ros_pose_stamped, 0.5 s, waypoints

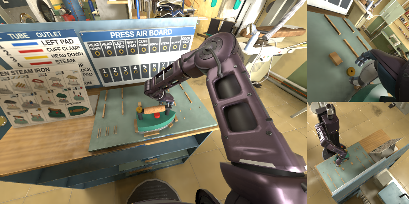R 527 -125 57, 0 0 -100, 36 -93 0, 40, tips 12 13 104, 20 65 105, 5 66 105, -8 34 56, -18 33 50. Base. Head -6 47. Camera 131 -10 521, 68 -7 -73, -10 -99 0
pose: {position: {x: 0.5271, y: -0.1248, z: 0.0566}, orientation: {x: 0.983, y: 0.183, z: -0.001, w: 0.001}}
gripper: {position: 0.0404}
thumb: {thumb_x: 0.0124, thumb_y: 0.0127, thumb_z: 0.1040}
index: {index_x: 0.0198, index_y: 0.0653, index_z: 0.1048}
middle: {middle_x: 0.0049, middle_y: 0.0662, middle_z: 0.1049}
ring: {ring_x: -0.0083, ring_y: 0.0339, ring_z: 0.0555}
little: {little_x: -0.0181, little_y: 0.0330, little_z: 0.0500}
base: {forward: 0.0000, left: 0.0000, turn_left: 0.000}
head: {pan: -0.105, tilt: 0.821}

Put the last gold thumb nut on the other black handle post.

pose: {position: {x: 0.5280, y: -0.1265, z: 0.0332}, orientation: {x: 0.983, y: 0.183, z: 0.000, w: 0.001}}
gripper: {position: 0.0410}
thumb: {thumb_x: 0.0125, thumb_y: 0.0125, thumb_z: 0.1040}
index: {index_x: 0.0198, index_y: 0.0655, index_z: 0.1048}
middle: {middle_x: 0.0049, middle_y: 0.0660, middle_z: 0.1049}
ring: {ring_x: -0.0083, ring_y: 0.0337, ring_z: 0.0551}
little: {little_x: -0.0180, little_y: 0.0331, little_z: 0.0500}
